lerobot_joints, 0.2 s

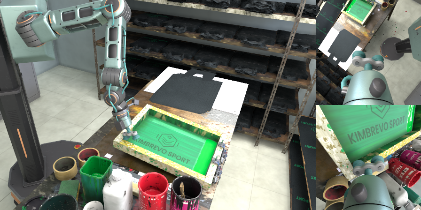R joints 111 19 -46 113 -29 21 103, 376 -604 106, 25 -32 -91, 64 -65 41, 40. L joints 150 24 71 89 54 -62 67, 458 43 625, 2 -49 -87, -90 37 -23, 40. Torso joints 745. Camera 154 -1394 787, 33 78 -53, 93 -36 4
{"right_j1.pos": 111.3, "right_j2.pos": 19.1, "right_j3.pos": -46.5, "right_j4.pos": 112.6, "right_j5.pos": -28.7, "right_j6.pos": 20.8, "right_j7.pos": 102.7, "right_grip.pos": 100, "left_j1.pos": 149.9, "left_j2.pos": 23.9, "left_j3.pos": 71.3, "left_j4.pos": 89.3, "left_j5.pos": 54.3, "left_j6.pos": -61.8, "left_j7.pos": 67.4, "left_grip.pos": 100, "t1.pos": 745.0}

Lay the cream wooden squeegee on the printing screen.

{"right_j1.pos": 110.0, "right_j2.pos": 25.9, "right_j3.pos": -51.0, "right_j4.pos": 102.5, "right_j5.pos": -33.6, "right_j6.pos": 5.2, "right_j7.pos": 100.2, "right_grip.pos": 100, "left_j1.pos": 150.1, "left_j2.pos": 23.7, "left_j3.pos": 71.1, "left_j4.pos": 88.9, "left_j5.pos": 54.4, "left_j6.pos": -62.1, "left_j7.pos": 67.2, "left_grip.pos": 100, "t1.pos": 743.2}
